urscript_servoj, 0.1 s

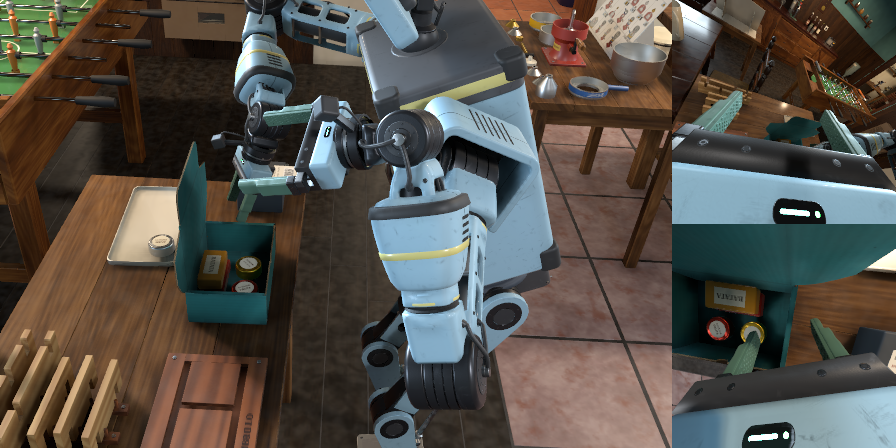R joints 121 29 -119 126 60 -64 91, 417 -89 126, 34 10 -93, 28 -96 0, 71. L joints 44 65 44 140 93 -87 -135, 354 353 518, 87 -38 -31, -27 -90 34, 110. Torso joints 455. Base. Camera 338 1187 1002, -9 -81 -59, -100 7 4
servoj([2.1034, 0.4987, -2.0709, 2.2020, 1.0450, -1.1214, 1.5804]) # right
rq_move(90) # right
servoj([0.7669, 1.1299, 0.7607, 2.4399, 1.6277, -1.5243, -2.3538]) # left
rq_move(0) # left
set_torso([0.455])
set_base([0.000, 0.000, 0.0000])

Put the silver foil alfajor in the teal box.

servoj([2.1588, 0.6662, -2.1417, 2.1957, 1.0922, -0.9743, 1.2517]) # right
servoj([0.7638, 1.1277, 0.7583, 2.4416, 1.6243, -1.5250, -2.3539]) # left
